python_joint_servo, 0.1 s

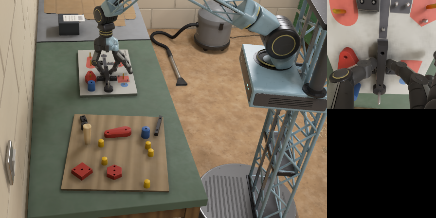R joints -4 60 -33 87 45 52 120, 769 -197 906, -4 11 -99, -98 -21 1, 16, tips 0 -21 176, 30 111 167, 0 19 178, -30 110 168. Torso joints 620. Base. Camera 541 1535 2031, -3 -79 -61, -100 -3 9
arm.servo_j([-0.062, 1.044, -0.572, 1.514, 0.777, 0.904, 2.090])
arm.gripper.move(0.016)
arm.move_thumb(0.000, -0.021, 0.176)
arm.move_index(0.030, 0.111, 0.167)
arm.move_middle(0.000, 0.019, 0.178)
arm.move_ring(-0.030, 0.110, 0.168)
torso.move(0.620)
base.move(0.000, 0.000, 0.000)

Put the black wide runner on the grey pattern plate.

arm.servo_j([-0.059, 1.051, -0.568, 1.511, 0.780, 0.900, 2.088])
arm.gripper.move(0.001)
arm.move_thumb(0.000, -0.019, 0.175)
arm.move_index(0.030, 0.111, 0.168)
arm.move_middle(0.000, 0.015, 0.177)
arm.move_ring(-0.030, 0.111, 0.167)
